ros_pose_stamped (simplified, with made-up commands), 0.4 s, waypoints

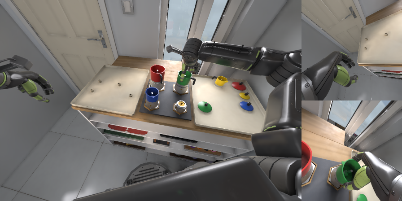R 546 -317 127, 0 0 -100, 72 -70 0, 73, tips 14 3 125, 24 90 126, 7 90 125, -10 42 56, -22 42 51. L 446 335 204, 1 -1 -100, -99 -17 0, 31, tips 16 -24 124, 23 -69 125, 6 -70 125, -10 -40 66, -21 -39 59. Base. Camera 96 -15 500, 62 -13 -77, -20 -98 0
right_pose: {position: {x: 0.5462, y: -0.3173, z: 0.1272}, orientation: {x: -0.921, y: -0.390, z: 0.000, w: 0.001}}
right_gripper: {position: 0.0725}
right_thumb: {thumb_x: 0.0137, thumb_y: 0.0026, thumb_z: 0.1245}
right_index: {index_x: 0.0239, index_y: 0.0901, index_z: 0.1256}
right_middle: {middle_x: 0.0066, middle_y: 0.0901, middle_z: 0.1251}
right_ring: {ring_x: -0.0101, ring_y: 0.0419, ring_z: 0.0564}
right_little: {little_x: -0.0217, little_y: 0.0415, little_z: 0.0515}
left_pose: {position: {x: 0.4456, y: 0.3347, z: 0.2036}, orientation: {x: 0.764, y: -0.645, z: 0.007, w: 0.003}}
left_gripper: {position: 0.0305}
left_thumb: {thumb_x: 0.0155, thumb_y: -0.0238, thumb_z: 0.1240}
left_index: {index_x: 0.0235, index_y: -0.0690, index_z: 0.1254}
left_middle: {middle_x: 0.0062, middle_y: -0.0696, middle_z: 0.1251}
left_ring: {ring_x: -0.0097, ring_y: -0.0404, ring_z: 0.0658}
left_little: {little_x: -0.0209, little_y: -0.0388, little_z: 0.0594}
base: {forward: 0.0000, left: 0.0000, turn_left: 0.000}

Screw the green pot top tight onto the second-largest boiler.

right_pose: {position: {x: 0.5462, y: -0.3173, z: 0.1252}, orientation: {x: -1.000, y: -0.007, z: 0.005, w: 0.000}}
right_gripper: {position: 0.0575}
right_thumb: {thumb_x: 0.0166, thumb_y: 0.0204, thumb_z: 0.1245}
right_index: {index_x: 0.0229, index_y: 0.0825, index_z: 0.1258}
right_middle: {middle_x: 0.0065, middle_y: 0.0811, middle_z: 0.1242}
right_ring: {ring_x: -0.0095, ring_y: 0.0415, ring_z: 0.0565}
right_little: {little_x: -0.0212, little_y: 0.0407, little_z: 0.0520}
left_pose: {position: {x: 0.4455, y: 0.3343, z: 0.2039}, orientation: {x: 0.762, y: -0.648, z: 0.009, w: 0.001}}
left_gripper: {position: 0.0308}
left_thumb: {thumb_x: 0.0155, thumb_y: -0.0239, thumb_z: 0.1240}
left_index: {index_x: 0.0235, index_y: -0.0689, index_z: 0.1254}
left_ring: {ring_x: -0.0098, ring_y: -0.0400, ring_z: 0.0653}
left_little: {little_x: -0.0206, little_y: -0.0388, little_z: 0.0594}
base: {forward: 0.0000, left: -0.0001, turn_left: 0.000}
